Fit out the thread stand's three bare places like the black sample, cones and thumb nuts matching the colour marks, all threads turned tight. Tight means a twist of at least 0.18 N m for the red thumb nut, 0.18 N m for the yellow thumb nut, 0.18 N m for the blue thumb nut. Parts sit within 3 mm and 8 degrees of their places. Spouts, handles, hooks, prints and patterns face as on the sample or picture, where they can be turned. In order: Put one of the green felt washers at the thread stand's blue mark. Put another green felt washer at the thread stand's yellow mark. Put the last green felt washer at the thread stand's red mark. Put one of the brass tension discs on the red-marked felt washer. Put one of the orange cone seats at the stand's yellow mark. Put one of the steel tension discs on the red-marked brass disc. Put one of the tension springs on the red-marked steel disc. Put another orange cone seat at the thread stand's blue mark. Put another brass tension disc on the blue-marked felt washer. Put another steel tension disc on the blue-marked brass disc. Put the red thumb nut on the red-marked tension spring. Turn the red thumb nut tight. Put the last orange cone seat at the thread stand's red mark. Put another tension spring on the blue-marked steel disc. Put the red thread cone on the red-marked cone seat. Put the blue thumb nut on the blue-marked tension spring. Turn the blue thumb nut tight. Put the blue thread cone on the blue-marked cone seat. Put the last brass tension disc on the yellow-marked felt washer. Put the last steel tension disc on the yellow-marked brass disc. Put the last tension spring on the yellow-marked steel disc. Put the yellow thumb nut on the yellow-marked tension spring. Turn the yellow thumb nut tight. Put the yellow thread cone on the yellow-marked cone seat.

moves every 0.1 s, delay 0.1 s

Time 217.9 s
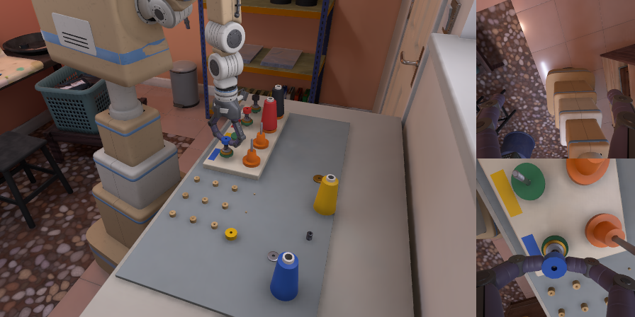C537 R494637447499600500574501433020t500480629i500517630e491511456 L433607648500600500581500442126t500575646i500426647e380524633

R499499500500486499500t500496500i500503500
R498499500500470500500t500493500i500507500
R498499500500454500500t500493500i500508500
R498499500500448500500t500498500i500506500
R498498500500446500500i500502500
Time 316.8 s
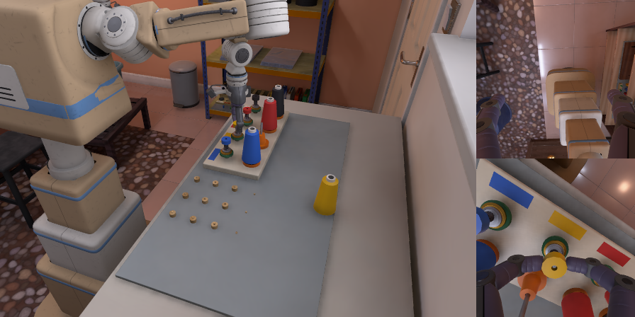C537 R501638470500600499490501599021t500480629i500518630e515544424 L383607567500600500594500465126t500575646i500426647e336524540

R500498499501528500500t500509497i500485493
R499498499500529499500t500510496i500484492
R498498499500529500500t500511495i500483492
R498498499500528500500
R499498499500520500500
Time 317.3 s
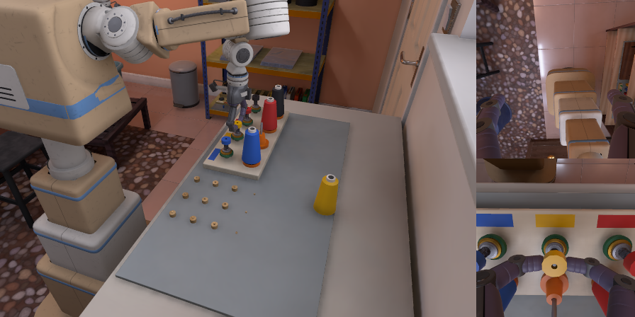C537 R502638470500600500543500590020t500480629i500517629e515544424 L383607567500600500594500465126t500575646i500426647e336524540

R499499499500513500500
R499499499500511500500
R499498499500510500500
R499498499500510500500
R499498499500499500500
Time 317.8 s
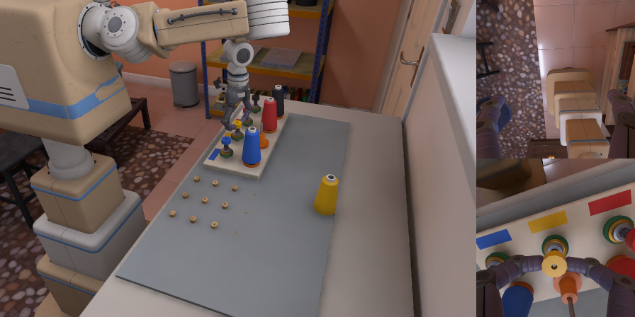C537 R502638470499600500566501575020t500480630i500517630e515544424 L383607567500600500594500465126t500575646i500426647e336524540

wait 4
Rt500509495i500485492
Rt500504498i500493497
Rt500499500i500501500
Rt500497500i500502500
Rt500495500i500504500
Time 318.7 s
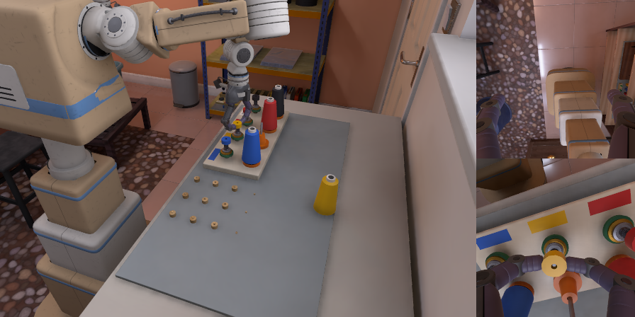C537 R502637470499600499565501576021t500479630i500517630e515544424 L383607567500600500594500465126t500575646i500426647e336524540

Rt500487501i500515501
Rt500488502i500518502
Rt500492502i500512502
Rt500498501
Ri500500501
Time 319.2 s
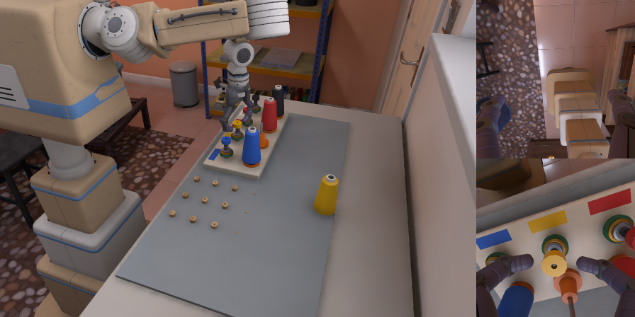C537 R502637470499600499565501576052t500465632i500534632e515544424 L383607567500600500594500465126t500575646i500426647e336524540

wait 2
R499497499
R499490499
R501482498e498491497
R510476495500500499500e497488490
R522472490e496489482
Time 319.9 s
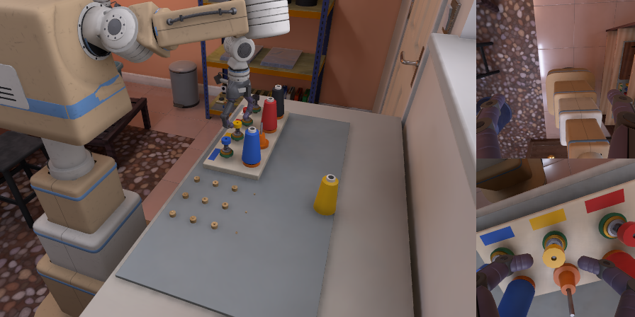C537 R503633469499600500565501576051t500466632i500533633e514543422 L383607567500600500594500465126t500575646i500426647e336524540

R533475485500500499500e495492478
R539480480e493487481
R541484475e490476484
R541487472e488469490
R541490468500500499500e489475492
